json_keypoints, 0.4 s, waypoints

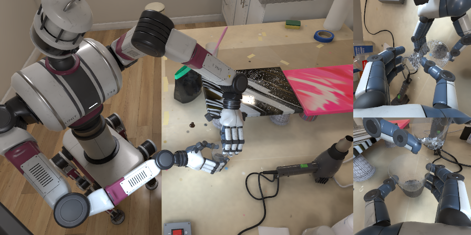R 625 244 66, 51 80 -31, 84 -54 0, 58, tips 0 -40 145, 23 37 147, 0 36 147, -23 35 147. L 656 243 150, 35 -50 -79, -69 43 -58, 35, tips 0 26 144, 23 -23 146, 0 -26 147, -23 -24 146. Camera 855 -186 861, -47 45 -76, 74 67 -6
{"right": {"points": [563.3, 147.5, 103.5, 591.6, 264.7, 66.0, 657.6, 222.6, 66.1], "thumb": [0.0, -39.8, 145.1], "index": [23.0, 37.4, 147.0], "middle": [0.0, 36.1, 146.9], "ring": [-23.0, 34.6, 146.8]}, "left": {"points": [613.6, 302.9, 245.3, 636.6, 254.3, 134.5, 674.7, 230.9, 166.3], "thumb": [0.0, 26.1, 144.5], "index": [23.0, -23.4, 146.3], "middle": [0.0, -26.4, 146.6], "ring": [-23.0, -23.8, 146.3]}}

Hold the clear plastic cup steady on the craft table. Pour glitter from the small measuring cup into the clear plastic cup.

{"right": {"points": [521.7, 152.3, 100.0, 556.1, 265.5, 62.6, 609.9, 231.3, 62.6], "thumb": [0.0, -36.2, 144.4], "index": [23.0, 35.6, 146.9], "middle": [0.0, 34.5, 146.9], "ring": [-23.0, 33.7, 146.7]}, "left": {"points": [628.7, 283.8, 240.8, 642.9, 216.4, 140.5, 677.0, 207.4, 159.3], "thumb": [0.0, 24.0, 143.9], "index": [23.0, -23.7, 146.4], "middle": [0.0, -22.7, 145.8], "ring": [-23.0, -24.1, 146.4]}}
